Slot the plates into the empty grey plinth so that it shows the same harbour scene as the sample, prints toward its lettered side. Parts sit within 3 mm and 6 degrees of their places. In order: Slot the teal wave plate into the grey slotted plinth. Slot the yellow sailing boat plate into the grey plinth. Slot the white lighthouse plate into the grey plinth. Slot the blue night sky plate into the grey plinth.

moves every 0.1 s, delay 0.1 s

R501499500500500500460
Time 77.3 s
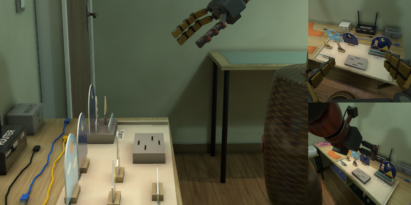C515 R519542554426562473467502594132e596408529

R500500497501498499460
R499502492502494499460
R497505484504490498500
R495509476505486497500
R492512468506484496460
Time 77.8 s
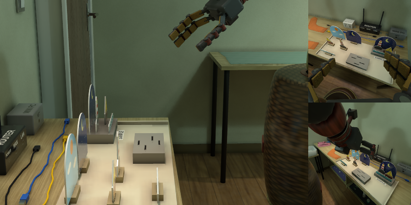C515 R518544550431565468457499590129e594409530

R491515462507483495460
R491516459507483496460
R491517458506483496460
R491517459506483496460
R491518460506483496460
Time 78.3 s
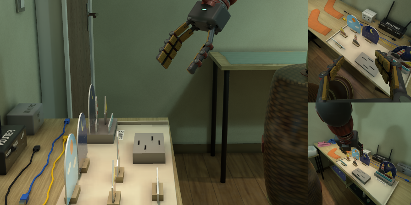C515 R513553530448574458432494573086e587410528

R491518460507483496460
R491519460506483496460
R491518460506483496467
R491519461506483496500
R491520461506483496500
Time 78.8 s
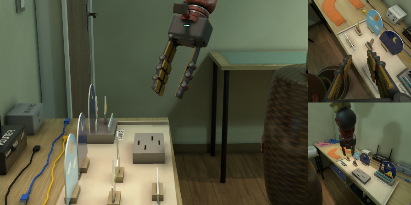C515 R507564510469583454412493548040e574413525

R492521461506483496500
R492522462506483497500
R492522463506483497500
R492524465505485497500
R493525468505486497500
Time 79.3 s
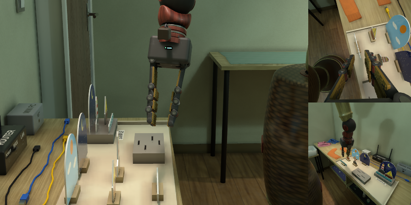C515 R502576490489590458402496518030e556419516

R495525473504488497500
R497522480503491498500
R499517488502494499500
R501511495
R501505499500499500500
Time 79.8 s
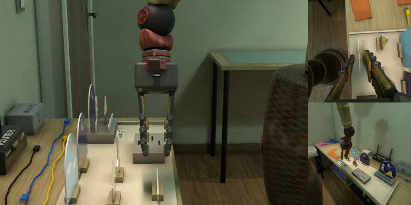C515 R499588479500593463400501500030e541428507

hold
hold
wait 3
R502497501
hold
hold
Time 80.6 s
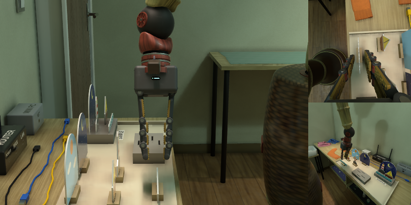C515 R499589479501593463400501500030e540429506

hold
R501503501
R502508500
R503515499500499499500
R502520499
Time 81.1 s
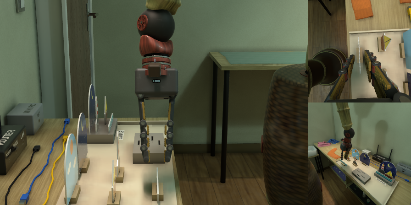C515 R499591478501593463400501500030e539430506

R501521499
R502519498
R502513498
R502509499
hold
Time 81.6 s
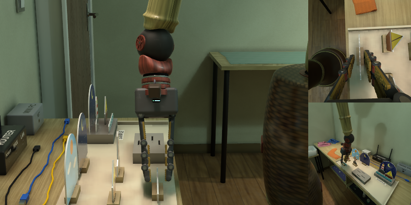C515 R499601477502593463400502499030e533438505

R502501500
hold
R501498501500500500470
R501498501
hold
hold
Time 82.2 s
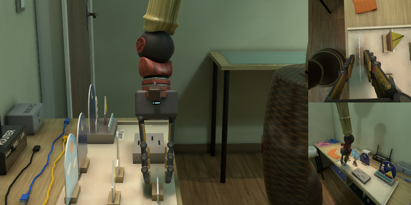C515 R499602477502593463400502499029e533439505

hold
hold
hold
hold
hold
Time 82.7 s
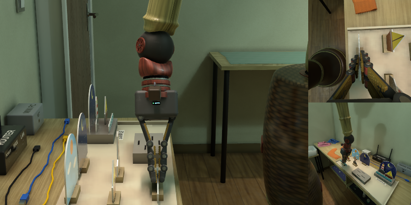C515 R499602477502593463400502499003e533439505

hold
R502493501
R502488501
R502483500
R502481502
R500478511
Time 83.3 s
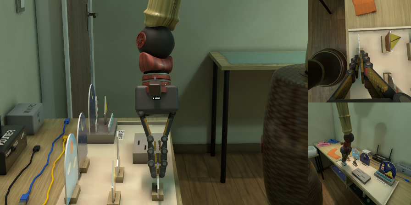C515 R500599477502593463400502499002e534436505

R501479523499500500500
R499482539
R501488551
R501492556
R501495556501500500500
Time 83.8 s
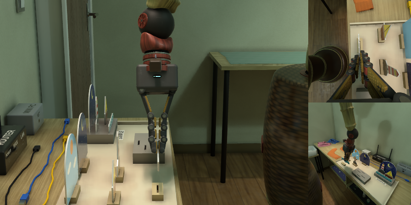C515 R500590492501592462400501500002e539430515

R501498556
R501500557
R501501558501499501500
R501502556
R502505550
